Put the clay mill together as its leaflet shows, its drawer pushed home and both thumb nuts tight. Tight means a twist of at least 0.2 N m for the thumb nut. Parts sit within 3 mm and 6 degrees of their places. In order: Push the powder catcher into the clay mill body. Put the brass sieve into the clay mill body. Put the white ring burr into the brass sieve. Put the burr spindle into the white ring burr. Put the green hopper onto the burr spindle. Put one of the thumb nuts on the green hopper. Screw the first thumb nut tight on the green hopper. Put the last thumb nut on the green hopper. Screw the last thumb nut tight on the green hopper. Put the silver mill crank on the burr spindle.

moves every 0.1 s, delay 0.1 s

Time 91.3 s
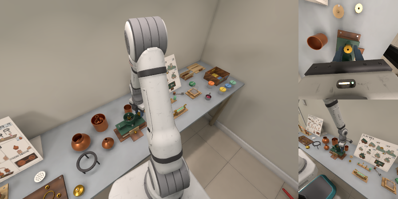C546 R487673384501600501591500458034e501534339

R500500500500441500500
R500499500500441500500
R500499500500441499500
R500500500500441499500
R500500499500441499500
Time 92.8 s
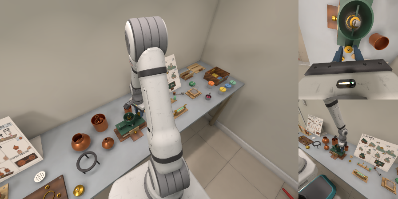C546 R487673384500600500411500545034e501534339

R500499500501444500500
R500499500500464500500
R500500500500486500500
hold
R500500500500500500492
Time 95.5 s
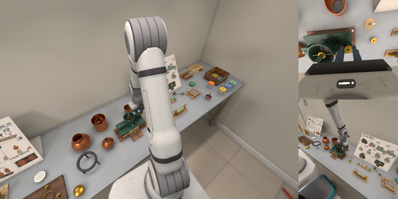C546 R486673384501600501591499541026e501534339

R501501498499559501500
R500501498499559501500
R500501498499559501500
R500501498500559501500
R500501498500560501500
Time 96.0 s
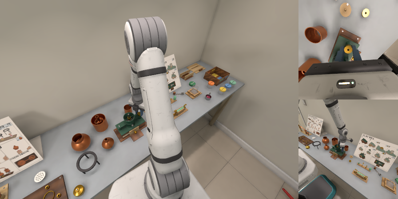C546 R486673384501600501583499443026e501534339

R500501498500560502500
R500501498500559502500
R500501499500559501500
R500501499500559501500
R500501499500559501500
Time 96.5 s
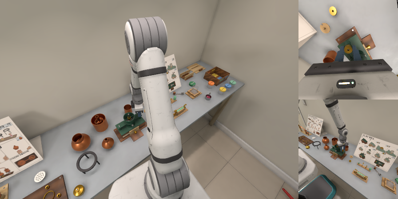C546 R487673384500600501504501400026e501534340

R500501499500559501500
R500501499500559501500
R500501499500556501510
R500501499500538501509
R500501499500513500500
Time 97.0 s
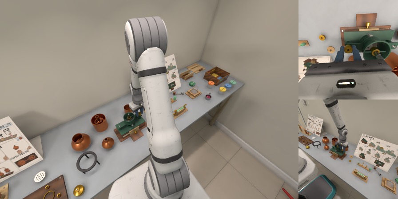C546 R487673384500600501418501442026e501534340

R500501500500481500500
R500500500500456500500
R500499500500444499500
R500499499500441499500
R500500500500441499500
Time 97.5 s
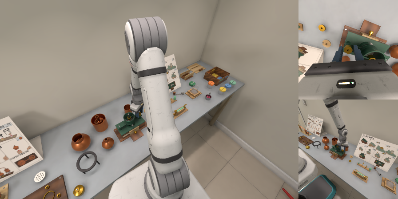C546 R486673384500600501459501409035e501534340

R500500500500441500500
R500500500500441499500
R500500500500441499500
R500500500500441499500
R501500500499441499500
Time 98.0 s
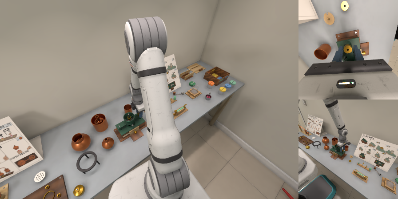C546 R486673384500600501566501425035e501534340

R500500500500441499500
R500500500500441500500
R500499500500441500500
R500499500500441499500
R500500500500441499500
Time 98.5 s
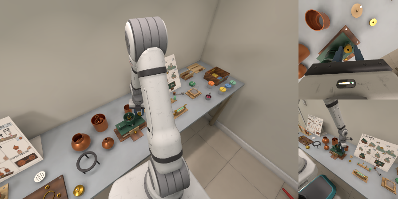C546 R487673384500600501600500509035e501534340

R500500500500441499500
R500500500500441499500
R500500500500441499500
R500500499500441499500
R500500500500441500500
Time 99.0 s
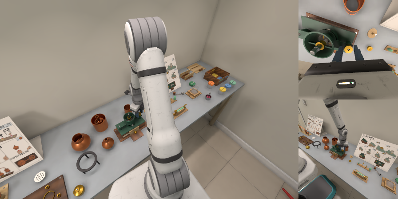C546 R487673384501600501533499594035e501534340

R500499500500441500500
R500500500500442499500
R500500500500442499500
R500500500500441500500
R501500500500441500500
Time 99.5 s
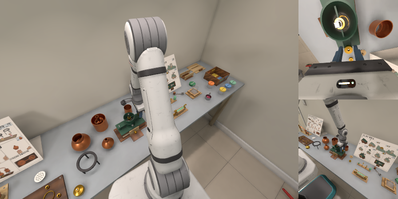C546 R486673384500600500436500577035e501534340

R500500500501441500485
R500500500501441499500
R500499500500445499500
R500499499500464499500
R500499499500485500500
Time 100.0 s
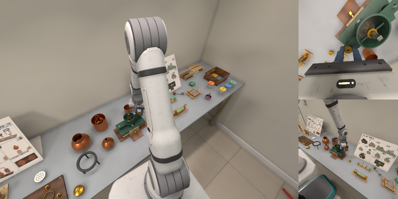C546 R486673384500600501400500495026e501534339

R500499499500497500491
hold
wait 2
R500499499500520500500
R500499499500540501500
R500499499500550501500
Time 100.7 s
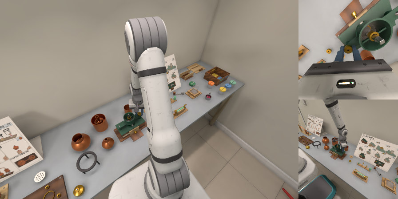C546 R486673384500600501400500510026e501534339

R500499499499551501500
R500499499499551501500
R501499499500551501500
R501499499500551501500
R501499499500551501500
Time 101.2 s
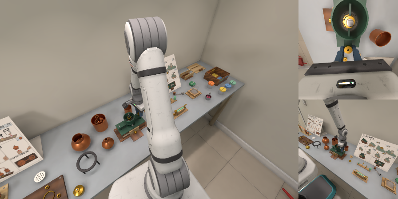C546 R486673384501600501444499583026e501534339

R501499499500551501500
R501499499500551500500
R501499499500551501500
R501499499500551501500
R501499499500551501500
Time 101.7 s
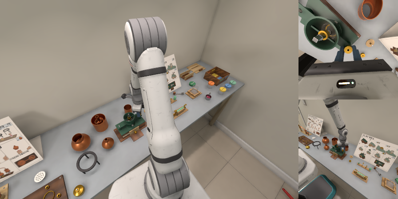C546 R486673384500600501529499596026e501534340

R501499499500551500500
R501499499500551500500
R501499499499551500500
R501499498500551501500
R501499498500551501500
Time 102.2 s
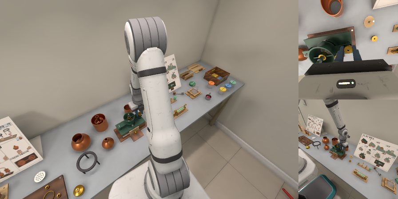C546 R486673384501600501589499545026e501534340

R500499498500551501500
R500499498499551501500
R500499498499551501500
R500499499499551501500
R500499499500551501500
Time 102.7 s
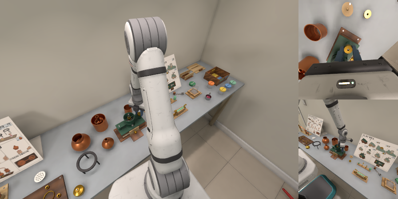C546 R486674384501600501591500459026e501534340

R501499499500549501500
R501499499500538501500
R500500500500489500500
hold
R500500499
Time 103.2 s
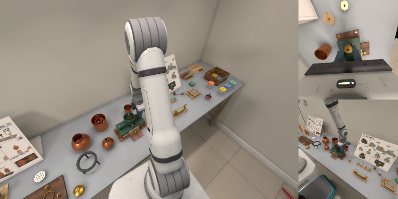C546 R486674384500600501557501418026e501534340

hold
hold
R500500499500517500500
R500500499500534500500
R500500500500544500500
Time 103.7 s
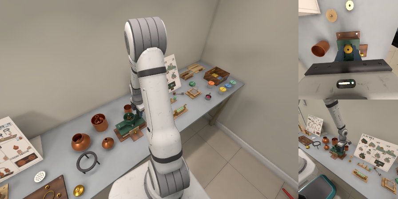C546 R486674384500600501555500417026e501534340

R501500500500543500500
R501500500500529501500
hold
R501499499500502500500
hold
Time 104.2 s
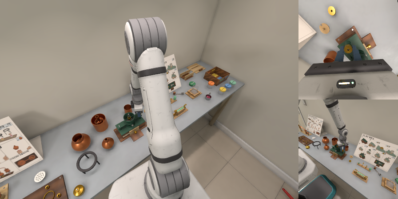C546 R486674384500600500511500401026e501534340

hold
R501499499500500500511
hold
hold
hold
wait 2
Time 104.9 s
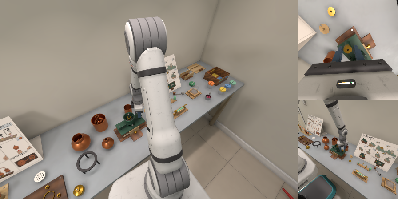C546 R486673384500600500510500401037e501534340

R500487500
R500475500500498500500
R501469501500489500500
R503474502500478500500
R509487506500468500500
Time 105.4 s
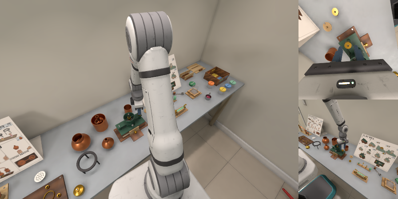C546 R487663384500600501525500403037e503529332

R515501509500463500507
R519511511500461499500
R520513512500461499500
R521513512500461499500
R521513512500461500500
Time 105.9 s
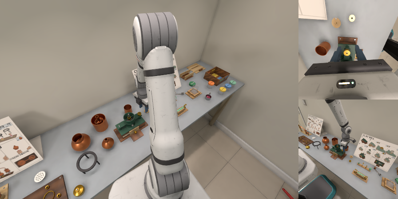C546 R496667390500600500580500440044e507532338

R520513513500461500500
R520513512500461500500
R520513512501461499500
R520513512501461499500
R520514511500461500500
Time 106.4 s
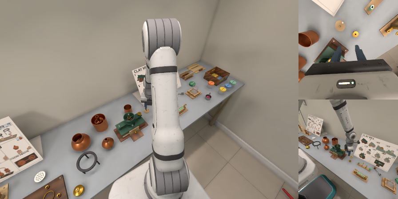C546 R505673396500600501600500498044e511536344

R518515511500461500500
R515517509500461500500
R512518507500462499500
R508520505500464499500
R505519502501467500500
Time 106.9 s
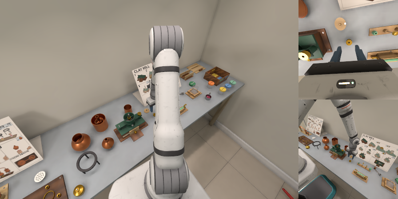C546 R513682400500600500575500566044e515544354

R502515500501475500500
R501510500500484500500
R500505500500492500500
hold
hold
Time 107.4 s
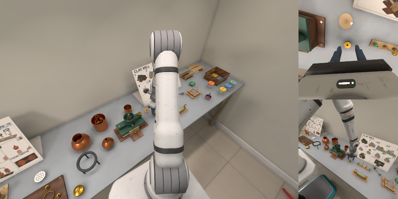C546 R514687400499600500555500583044e516547357

hold
hold
R499512499
R498523498500500499500
R498526498
R499519499
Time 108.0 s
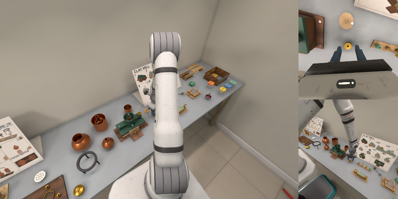C546 R513692400500600500556500583044e515550360

R500510499
hold
hold
hold
R500500500500500500472
R500500500
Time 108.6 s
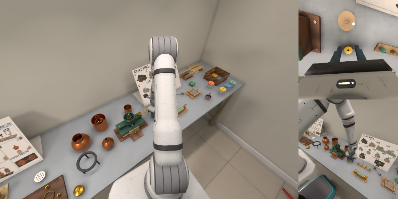C546 R513697400500600500556500583044e515553363

hold
hold
hold
hold
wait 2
R500486500500498500500
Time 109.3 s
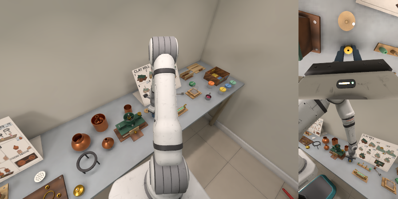C546 R513697400500600500556500583026e515553363

R500472500500494500500
R500456500500484500500
R500449499500474500500
R499444499500468500500
R496445497500466500500
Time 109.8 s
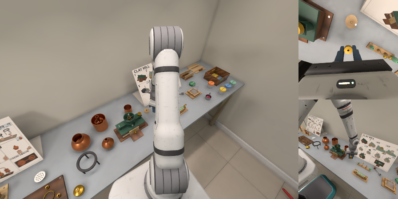C546 R513676400500600500526500597026e515539349

R489449493500464500500
R481455488500462500500
R471465481500461500500
R464474475499462500500
R458483472500464500500
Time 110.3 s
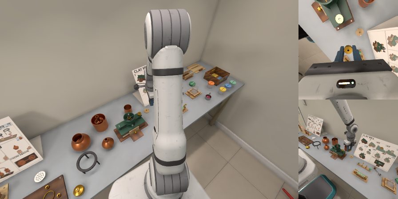C546 R502655392500600500461500592026e511527331

R455489470500466500500
R454492469500467500500
R453493469499467500500
R453494468499467500500
R453494469500467500500
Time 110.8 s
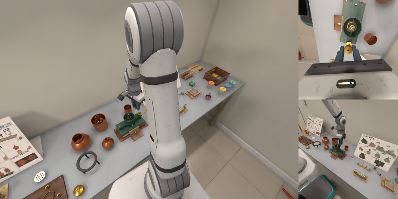C546 R481651378501600500419500559026e505524321

R454497469500466501500
R456502471500465501500
R462514475500463500500
R470526480500463500500
R482537488499465500500
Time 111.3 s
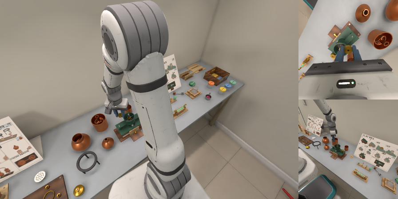C546 R459655363501600501400501494026e494524316

R491541494499470500500
R497534499500478501500
R499523500500486501500
R501511500500493500500
hold
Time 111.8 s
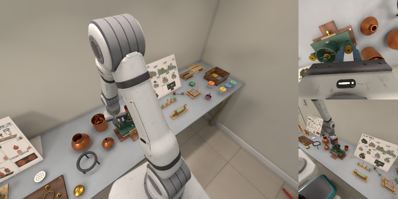C546 R456669361500600500408500460026e486530325

hold
R500499499
hold
hold
R500500500
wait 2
R500500501
R500502502
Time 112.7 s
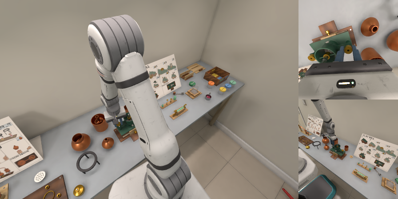C546 R456669361501600500409501460026e486530325

R500503502500500501500
R500504501
R501504501
R501504500
R500504500
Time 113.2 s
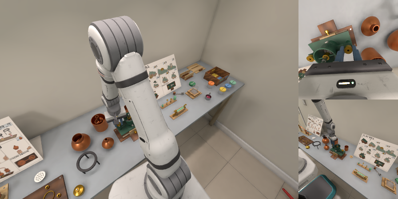C546 R456671362500600500409500460026e485532327

R500505500
R500504500
hold
hold
R500500501500523500500
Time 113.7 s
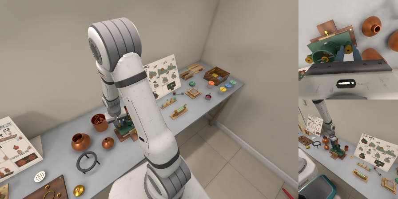C546 R456673362500600500409500460026e484532328

R500500501500546500500
R500500501500558500500
R500500501500559500500
R501500501500559500500
R501500501499559500500
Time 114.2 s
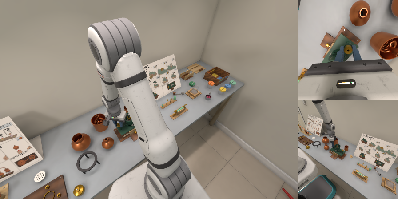C546 R456673362500600500408500539026e484532328

R501500500499559500500
R501500500500559500500
R501500500500559500500
R501500500500559500500
R502500500500560500500
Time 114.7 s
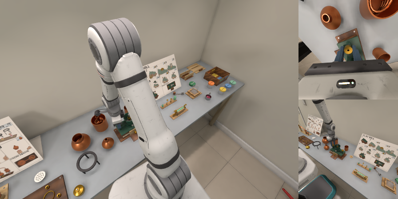C546 R456673362500600500486500599026e484532328

R502500500499559500500
R502500499499559500500
R501500499499559500500
R501500499499559500500
R501500499499559500500
